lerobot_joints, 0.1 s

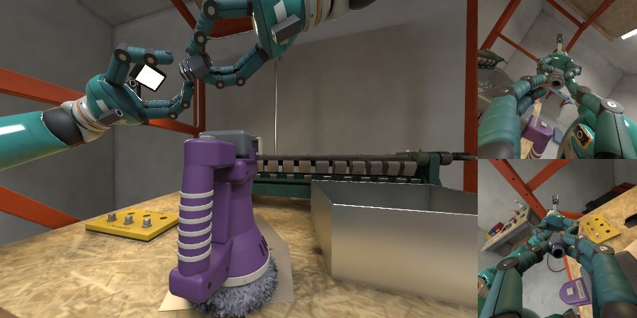R joints 115 67 -81 110 139 -23 94, 449 58 1252, 20 91 -36, 80 -36 -48, 20, tips 0 -20 145, 12 15 146, -12 19 146. L joints 51 48 -17 91 -21 66 -126, 456 105 1233, -17 -93 32, -79 32 52, 35, tips 0 26 145, 12 -25 147, -12 -26 147. Torso joints 479. Base. Camera 198 1 1104, 100 1 -1, 1 -100 0
{"right_j1.pos": 114.7, "right_j2.pos": 66.6, "right_j3.pos": -81.5, "right_j4.pos": 110.4, "right_j5.pos": 138.6, "right_j6.pos": -22.7, "right_j7.pos": 94.3, "right_grip.pos": 16, "right_thumb_x.pos": 0.0, "right_thumb_y.pos": -19.5, "right_thumb_z.pos": 144.9, "right_index_x.pos": 11.5, "right_index_y.pos": 15.4, "right_index_z.pos": 146.2, "right_middle_x.pos": -11.5, "right_middle_y.pos": 19.1, "right_middle_z.pos": 146.4, "left_j1.pos": 51.4, "left_j2.pos": 47.5, "left_j3.pos": -16.6, "left_j4.pos": 90.7, "left_j5.pos": -21.5, "left_j6.pos": 65.6, "left_j7.pos": -125.8, "left_grip.pos": 28, "left_thumb_x.pos": 0.0, "left_thumb_y.pos": 26.3, "left_thumb_z.pos": 145.1, "left_index_x.pos": 11.5, "left_index_y.pos": -25.3, "left_index_z.pos": 146.5, "left_middle_x.pos": -11.5, "left_middle_y.pos": -25.7, "left_middle_z.pos": 146.9, "t1.pos": 478.7, "forward.pos": 0.0, "left.pos": 0.0, "turn_left.pos": 0.0}

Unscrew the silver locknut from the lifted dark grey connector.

{"right_j1.pos": 114.7, "right_j2.pos": 66.6, "right_j3.pos": -81.5, "right_j4.pos": 110.4, "right_j5.pos": 138.6, "right_j6.pos": -22.7, "right_j7.pos": 94.3, "right_grip.pos": 4, "right_thumb_x.pos": 0.0, "right_thumb_y.pos": 6.5, "right_thumb_z.pos": 133.0, "right_index_x.pos": 11.5, "right_index_y.pos": -0.3, "right_index_z.pos": 140.0, "right_middle_x.pos": -11.5, "right_middle_y.pos": -5.6, "right_middle_z.pos": 135.7, "left_j1.pos": 51.3, "left_j2.pos": 47.5, "left_j3.pos": -16.5, "left_j4.pos": 91.0, "left_j5.pos": -21.7, "left_j6.pos": 65.4, "left_j7.pos": -126.2, "left_grip.pos": 28, "left_thumb_x.pos": 0.0, "left_thumb_y.pos": 25.8, "left_thumb_z.pos": 145.0, "left_index_x.pos": 11.5, "left_index_y.pos": -25.0, "left_index_z.pos": 146.6, "left_middle_x.pos": -11.5, "left_middle_y.pos": -25.9, "left_middle_z.pos": 146.9, "t1.pos": 478.7, "forward.pos": 0.1, "left.pos": 0.1, "turn_left.pos": 0.0}
